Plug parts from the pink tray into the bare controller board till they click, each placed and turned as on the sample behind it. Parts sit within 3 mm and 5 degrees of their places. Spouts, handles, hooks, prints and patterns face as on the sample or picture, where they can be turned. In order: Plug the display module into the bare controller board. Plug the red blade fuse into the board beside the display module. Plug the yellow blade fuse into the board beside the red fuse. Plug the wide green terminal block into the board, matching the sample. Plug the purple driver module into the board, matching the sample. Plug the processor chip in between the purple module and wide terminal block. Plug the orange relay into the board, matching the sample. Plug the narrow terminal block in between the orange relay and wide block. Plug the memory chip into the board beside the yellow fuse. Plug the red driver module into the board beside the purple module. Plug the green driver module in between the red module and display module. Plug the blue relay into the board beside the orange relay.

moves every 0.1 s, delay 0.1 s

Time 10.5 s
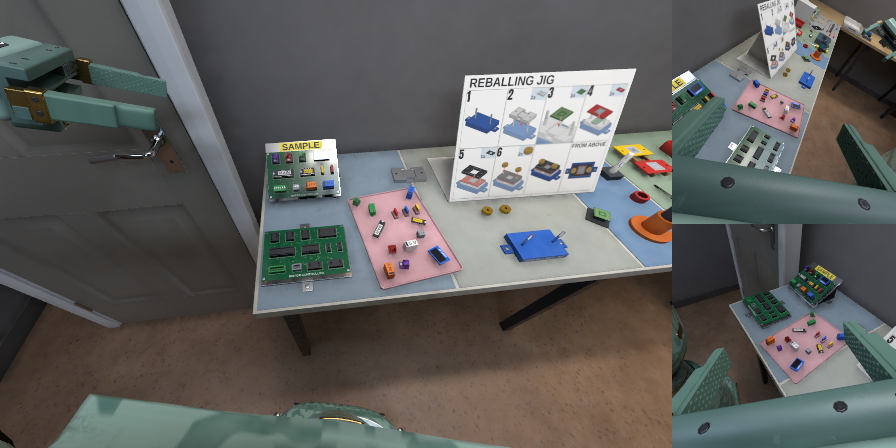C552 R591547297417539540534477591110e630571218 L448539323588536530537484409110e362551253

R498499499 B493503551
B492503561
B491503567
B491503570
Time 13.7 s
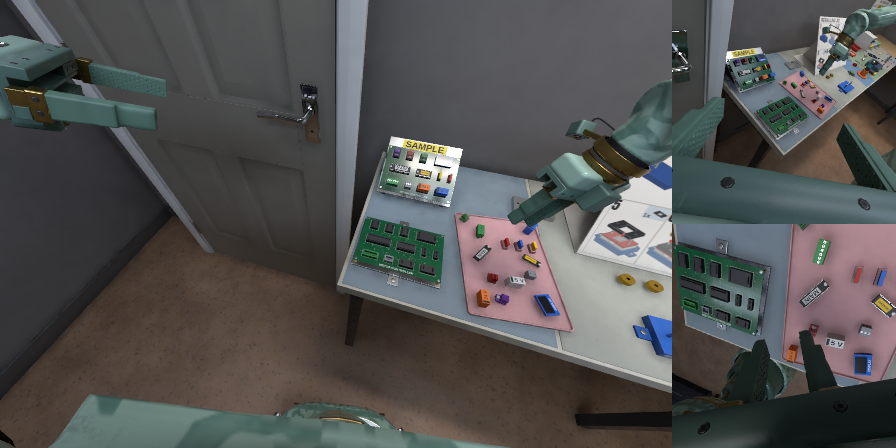C552 R583595325471596504596528507031e616502261 L448539323588536530538484409110e363551254

R506532529494526482500e475518539
R505526524497521485500e486525529
R504520518498516489500e495526519
R503514513500511493500e499520511
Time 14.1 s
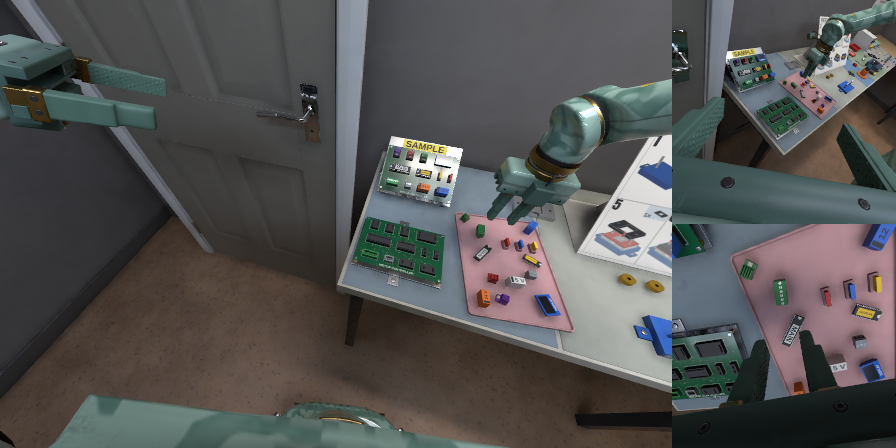C552 R585607336495600500596505471031e606509278 L448539323588536530538484409110e363551254

R501509507501506496500e500512506
hold
hold
hold
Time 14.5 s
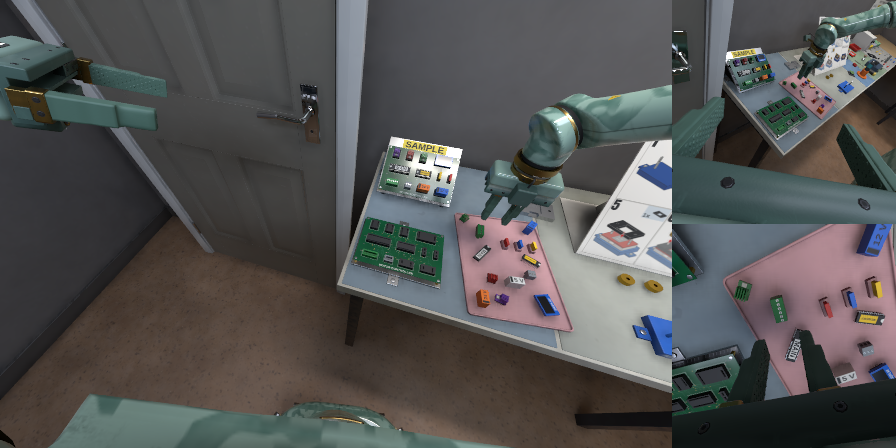C552 R585611339500600500593500463031e605515282 L448539324588536530537484409110e363551254

hold
hold
R500500501e503504499
R501504504e504512502
R502510506500499500496e502514504
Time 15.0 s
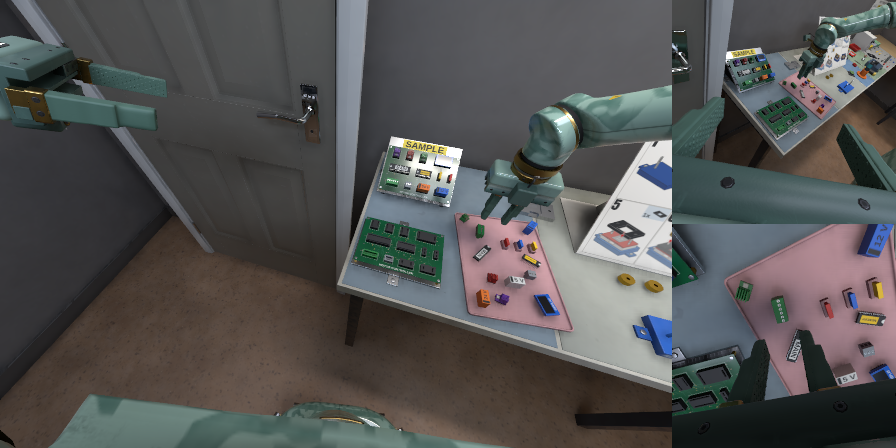C552 R585611339500600501593500464031e606516281 L448539323588536530537484409110e363551254

R502517507e497514508
R502520508e495516509
R501517506e498517507
R501512503e500513504
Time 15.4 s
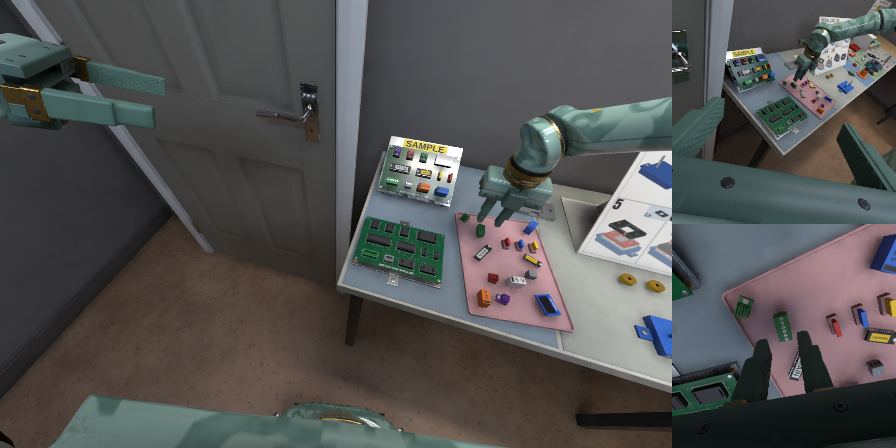C552 R586618342500600500593500464027e605522284 L448539323588536530537484409110e363551254

R501507500e501507501
R500502500
hold
hold
hold
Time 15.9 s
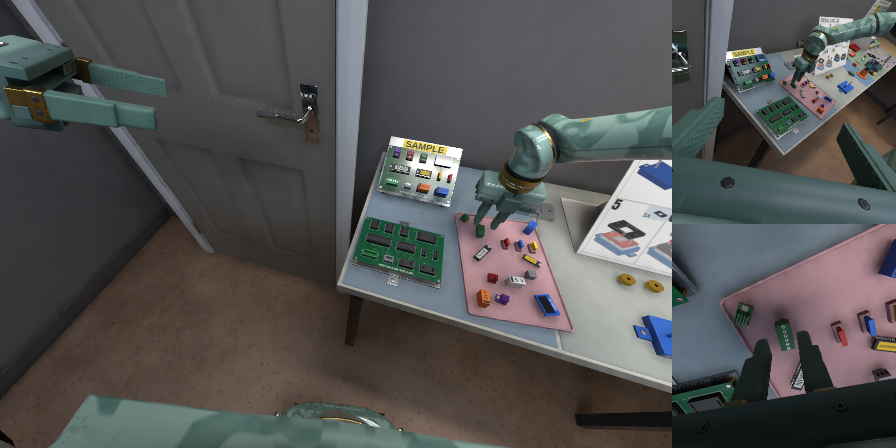C552 R586621343500600500593500464027e605526285 L448539323588536530537484409110e363551254

hold
R501494498500499500513
R502488495
R506481484500496500500
R510478470500492500500
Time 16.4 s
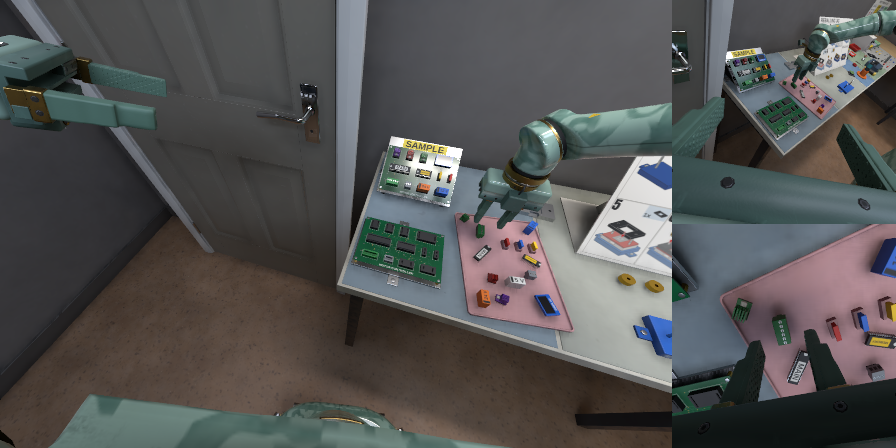C552 R587617341500600500594500466040e606524284 L448539323588536530537484409110e363551254

R516479455500488500500
R521483443499485500500
R522490438499483500500e535488447
R522496437499483501500e534498444
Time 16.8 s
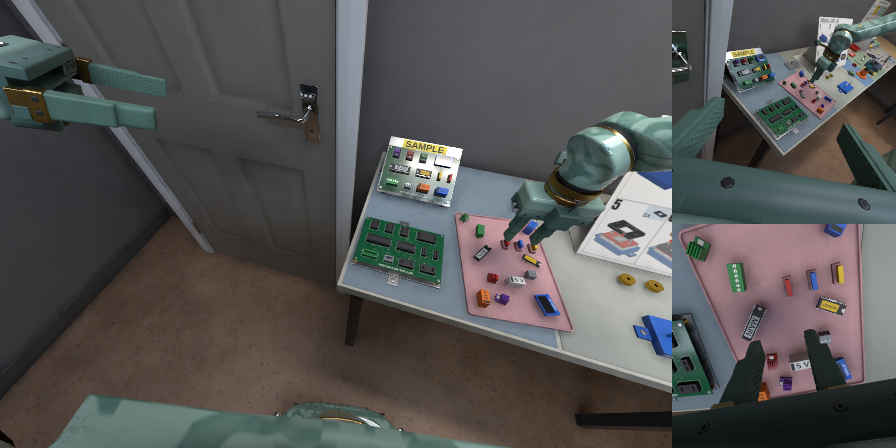C552 R595610322501600501599500483040e617514269 L448539323588536530537484409110e363551254

R519499443499485501500
R516500453499487500500
R510500469499491500500
R505500483499496500500
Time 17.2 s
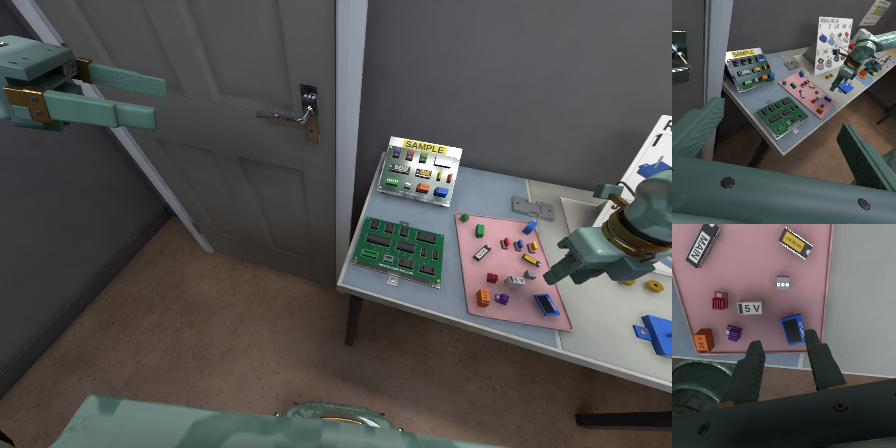C552 R603609300500600501600500504040e629515247 L448539323588536530537484409110e363551254

hold
R501501497
hold
R500499500500499500500
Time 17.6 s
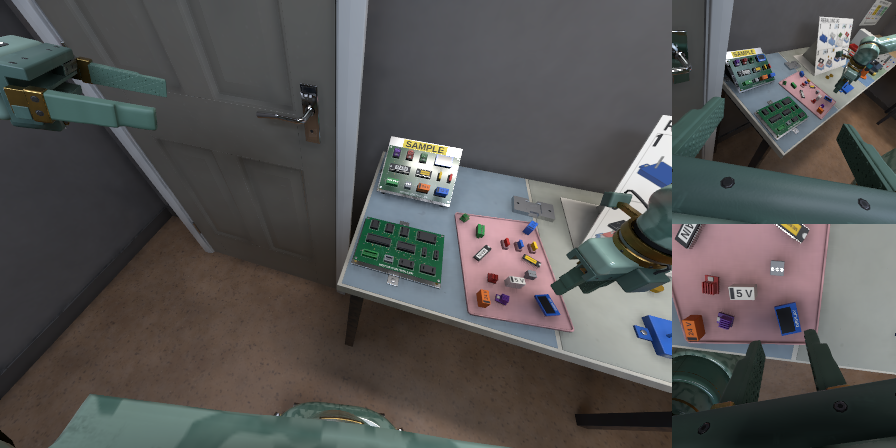C552 R604609297500600500600500506040e630515242 L448539323588536530537484409110e363551254

R500499500
hold
hold
R502499499500501499500
R508498497e503505493
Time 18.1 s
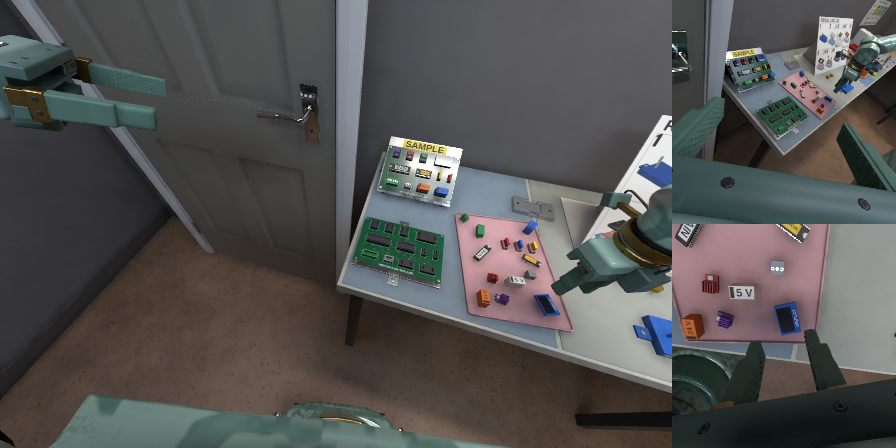C552 R604609297500600500600500506040e630515242 L448539323588536530537484409110e363551254

R515498495501502498500e507508483
R521498491501504498500e508512478
R524499489501505497500e509519475
R523502487500505497500e510525472
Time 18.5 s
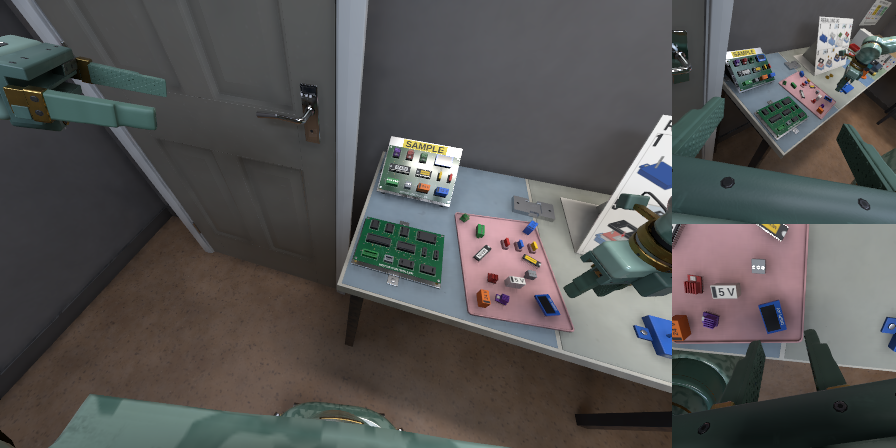C552 R610608295502600501600498503040e633518236 L448539323588536530537484409110e363551254

R519506487500504498500e509531472
R512510489499503500500e507538477
R504514493e505545483
R495515498499500501500e501547490
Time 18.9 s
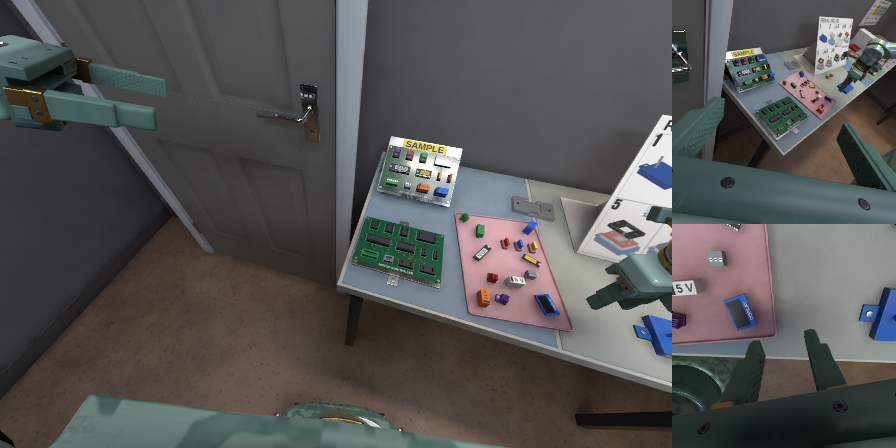C552 R618612290504600500600496496040e637536223 L448539323588536530537484409110e363551254

R487514503499498502500e498547500
R481512509500497502500e496543508
R477509514501495501500e495537513
R477507514500495501500e494532517
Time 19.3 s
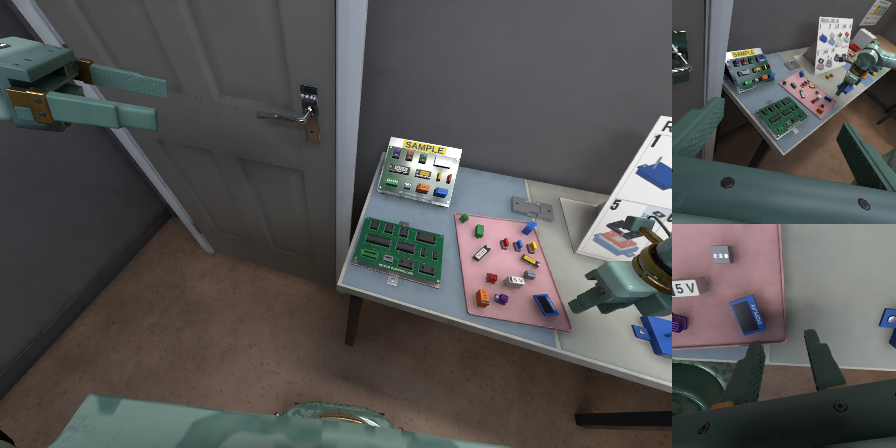C552 R613617291501600500600499498040e636551224 L448539324588536530537484409110e363552254

R479502514500495501500
R484501511500496500500
R490500507501497500500
hold
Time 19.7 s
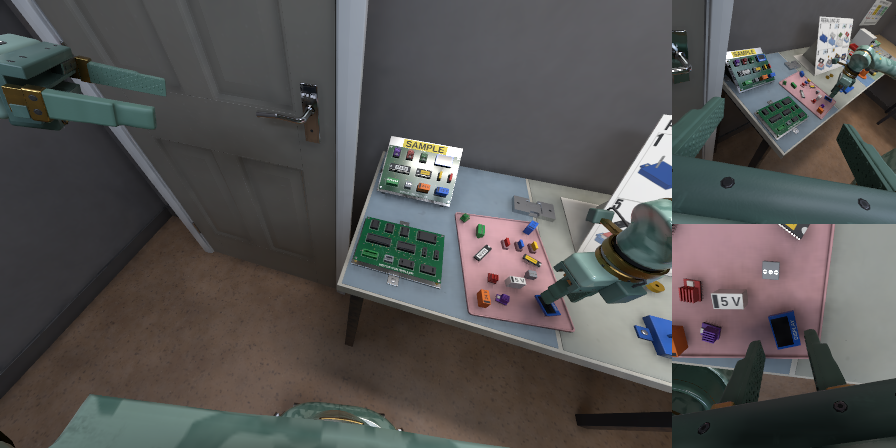C552 R605619296500600499600500505040e634562231 L448539323588536530537484409110e363551254

R499500500
hold
hold
R503502498500501500500
R505505496
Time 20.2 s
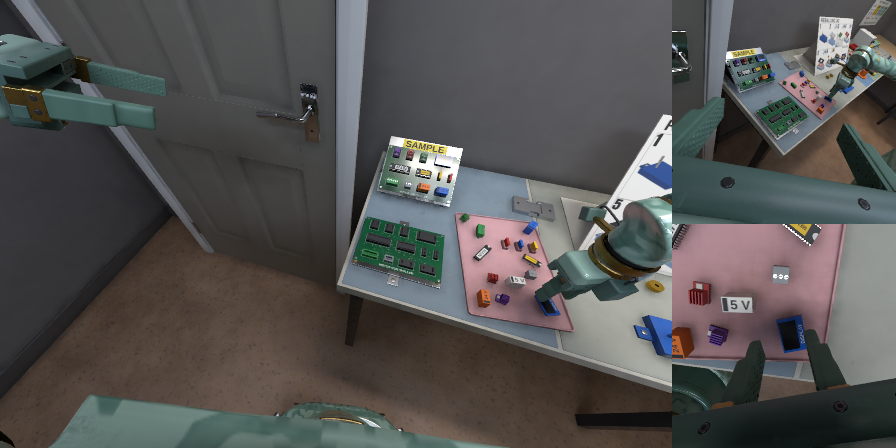C552 R604619297500600500600500506040e633563231 L448539323588536530537484409110e363551254

R505510495500501500500
R503514496
R502517498
R501517499
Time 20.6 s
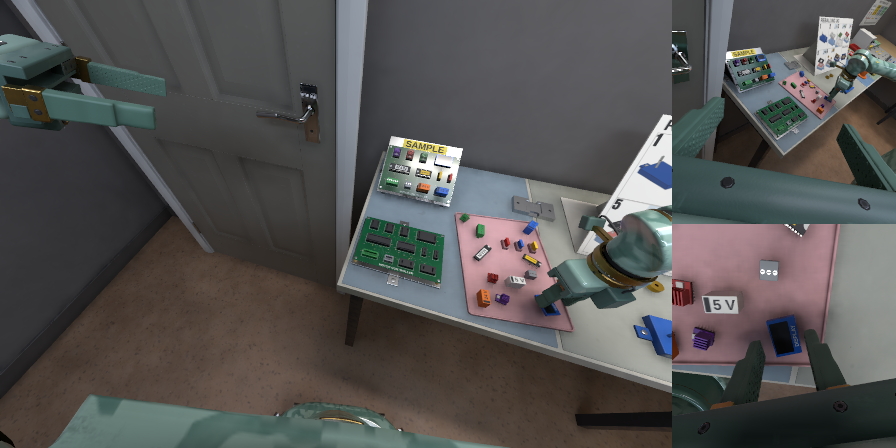C552 R605624296500600500600500505040e634562229 L448539323588536530537484409110e363551254

R500511499
R500505500500501500500
hold
R500500500500500500461
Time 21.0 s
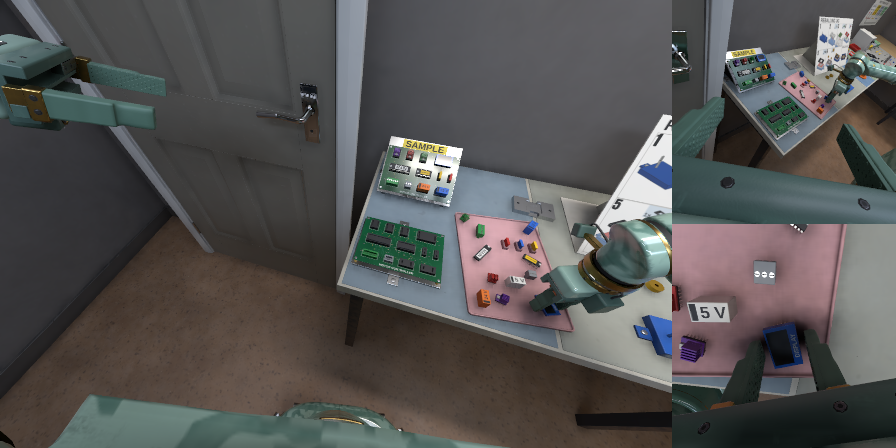C552 R606628296500600500600500504040e633565229 L448539323588536530537484409110e363551254

hold
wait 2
R500499499
R499494500500501500500
R497489502500504500500
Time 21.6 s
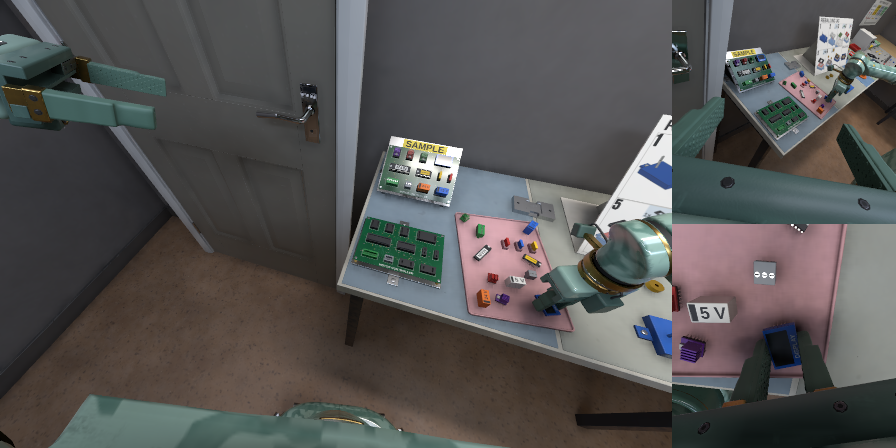C552 R606628295500600500600500505027e633565229 L448539323588536530537484409110e363551254

R492483507500509500500
R486479511500515500500
R478481517500523500500
R472485522500531500500e487517532
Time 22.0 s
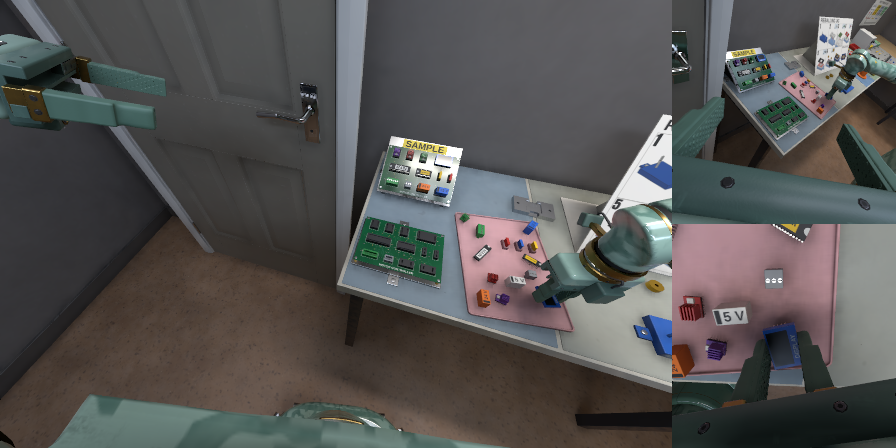C552 R602622298500600500600500492027e632566233 L448539323588536530537484409110e363551254

R466492527499537500500e485513539
R462497530500541500500e483508544
R460499531500543500500e481505545
R460499531500544500500e478502544
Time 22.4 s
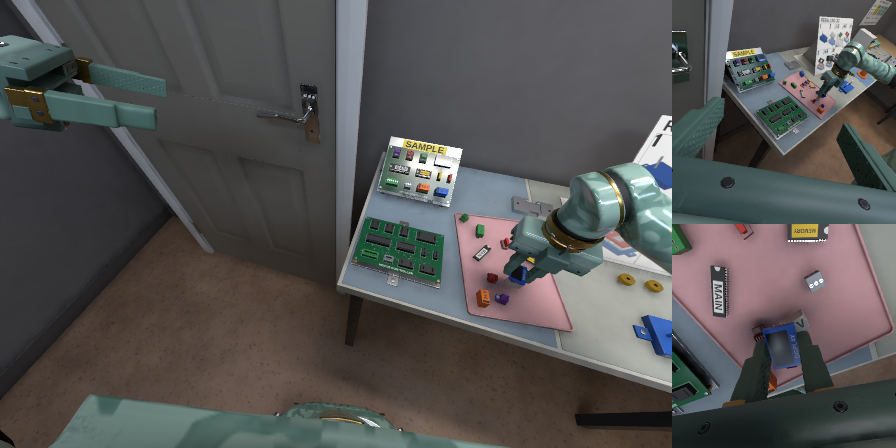C552 R588618309500600499582500443027e626572249 L448539323588536530538484409110e363551254

R459499532501545500500e475499543
R460499531501544500500e474496541
R461499529500542500500e474494538
R464499528500540500500e473492535
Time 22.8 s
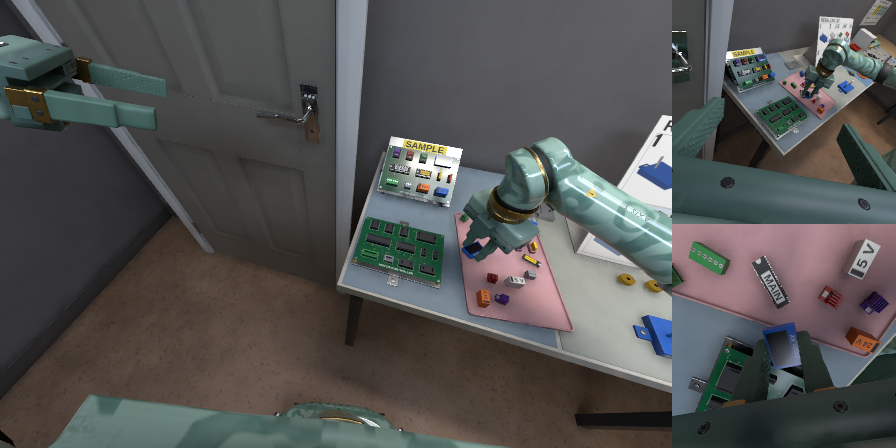C552 R571618323500600500530500405027e616571267 L448539323588536530538484409110e363551254

R469500524501535500500e476491528
R475500518501528500500e481492521
R483499512501519501500e486494515
R489499509500513501500e491494510
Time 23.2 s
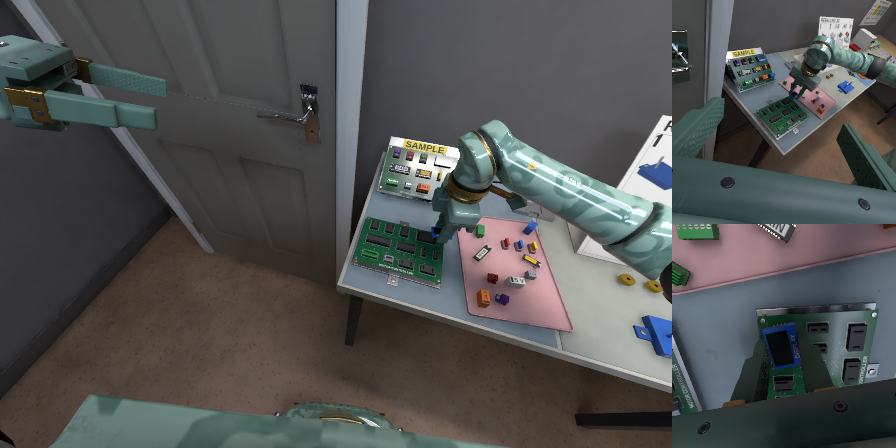C552 R558618333500600499480499402027e606568280 L448539323588536530537484409110e363551254

R495499504500507500500e496494505
R498500501e499495503
hold
hold
